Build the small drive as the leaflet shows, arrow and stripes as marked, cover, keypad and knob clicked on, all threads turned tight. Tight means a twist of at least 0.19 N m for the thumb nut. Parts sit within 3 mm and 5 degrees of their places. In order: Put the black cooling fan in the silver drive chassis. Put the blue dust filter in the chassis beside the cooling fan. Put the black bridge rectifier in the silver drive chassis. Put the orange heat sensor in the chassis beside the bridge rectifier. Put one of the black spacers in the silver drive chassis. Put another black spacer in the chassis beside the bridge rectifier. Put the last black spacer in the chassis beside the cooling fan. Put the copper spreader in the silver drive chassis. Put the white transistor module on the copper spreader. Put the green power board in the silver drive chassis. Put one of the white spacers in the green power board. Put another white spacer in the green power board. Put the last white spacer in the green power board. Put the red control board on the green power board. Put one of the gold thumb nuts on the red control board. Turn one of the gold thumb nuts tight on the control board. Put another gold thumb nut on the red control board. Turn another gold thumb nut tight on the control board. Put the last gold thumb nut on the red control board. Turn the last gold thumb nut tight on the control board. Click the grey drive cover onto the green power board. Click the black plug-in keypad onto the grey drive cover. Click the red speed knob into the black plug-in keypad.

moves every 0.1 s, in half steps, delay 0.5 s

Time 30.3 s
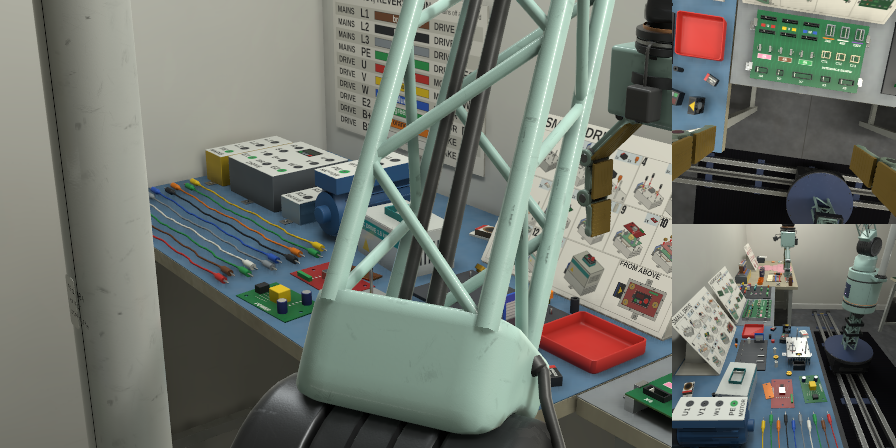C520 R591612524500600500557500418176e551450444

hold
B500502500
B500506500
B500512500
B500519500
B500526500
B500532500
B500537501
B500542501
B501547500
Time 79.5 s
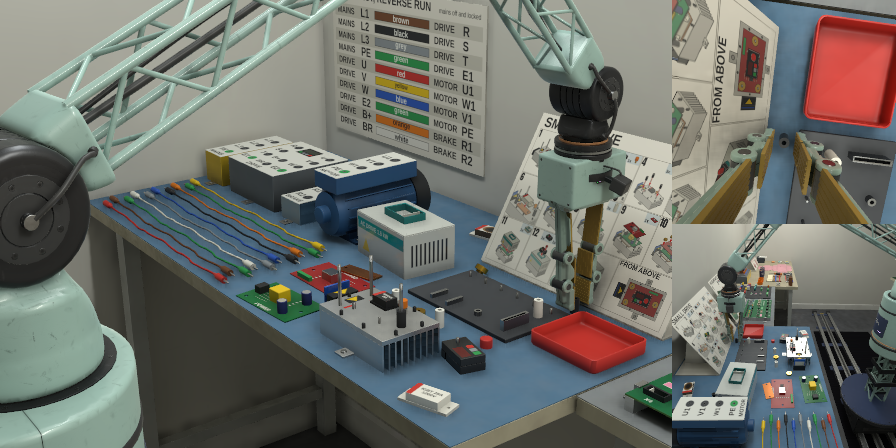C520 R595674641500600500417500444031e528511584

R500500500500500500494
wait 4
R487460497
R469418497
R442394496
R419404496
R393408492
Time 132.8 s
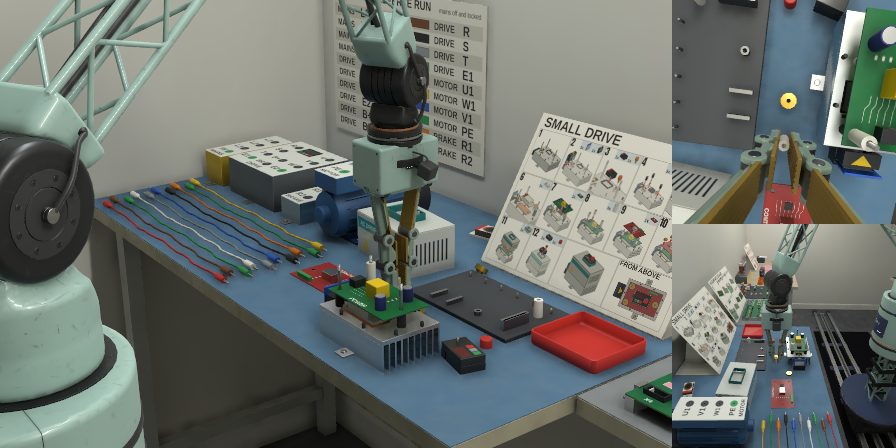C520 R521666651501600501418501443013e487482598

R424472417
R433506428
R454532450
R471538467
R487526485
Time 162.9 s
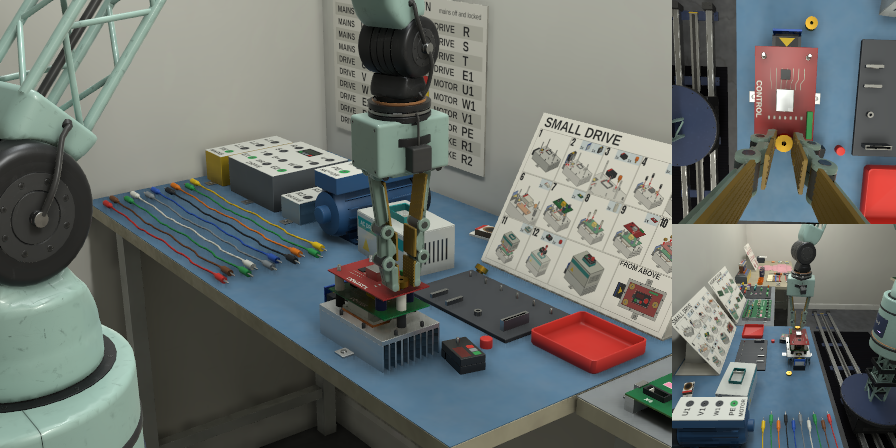C520 R521648605500600500594500533023e487457568

R500502500500580500500
R500502500500580500500
R500502500500580500500
R502502499500580500500
R500502500500580500500
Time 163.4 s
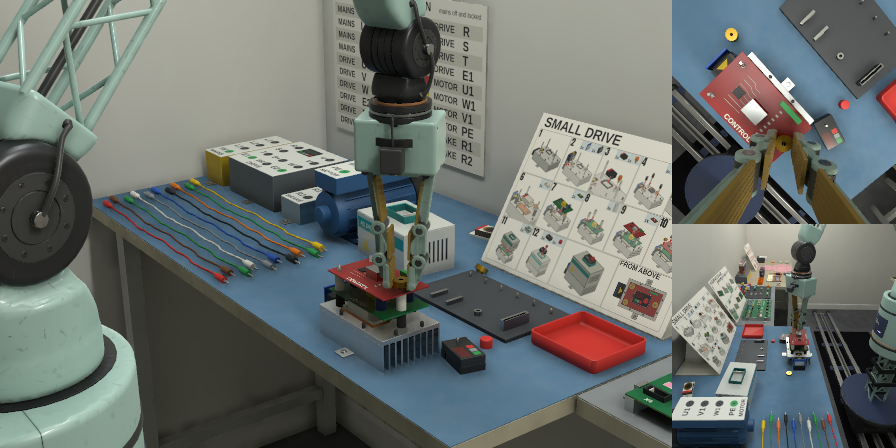C520 R521649605500600500594500465023e487457568

R500502500500580500500
R500502500500582500500
R500502500500580500500
R502502499500580500500
R502502499500580500500
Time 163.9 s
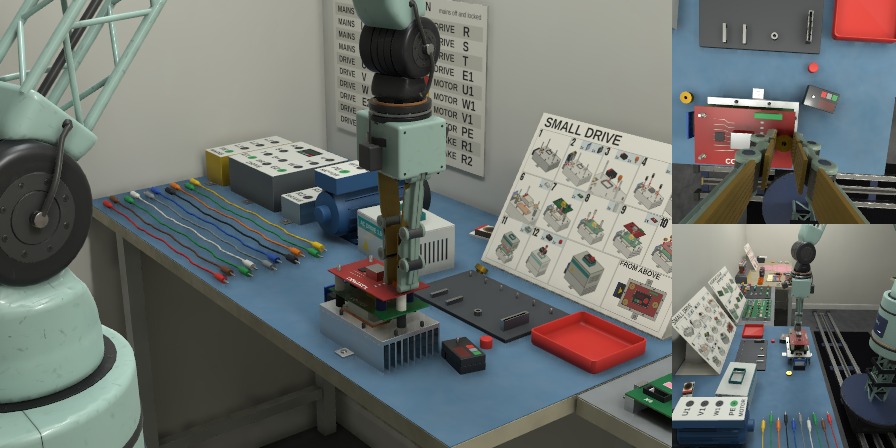C520 R521649605500600500536500407023e487457568

R500502500500580500500
R500502500500580500500
R500502500500580500500
R502502499500580500500
R502502499500580500500
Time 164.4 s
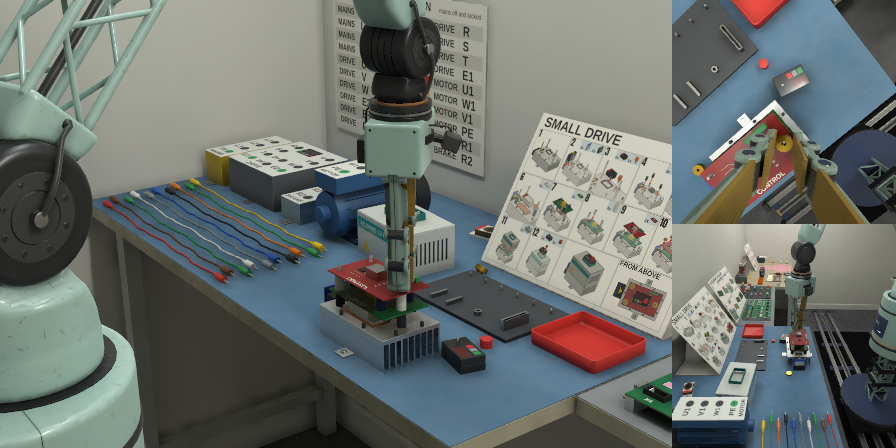C520 R521649605500600500468500405023e488457568

R500502500500580500500
R500502500500580500500
R500502500500580500500
R502502499500580500500
R500502500500580500500
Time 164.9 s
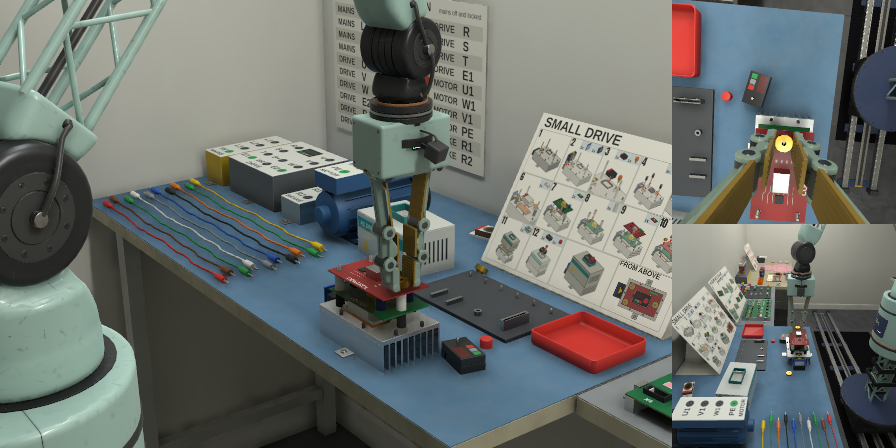C520 R521649605500600500408500462023e488457568

R500502500500562500500
R500502500500528500500
R500502500500506500500
hold
hold
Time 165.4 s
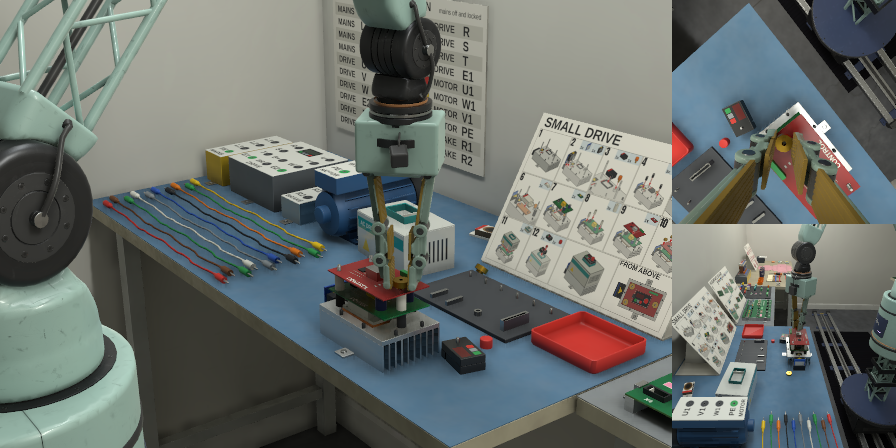C520 R521649605500600501404500530023e488457568

R500502500500498500510
R500502500498498501506
hold
hold
hold
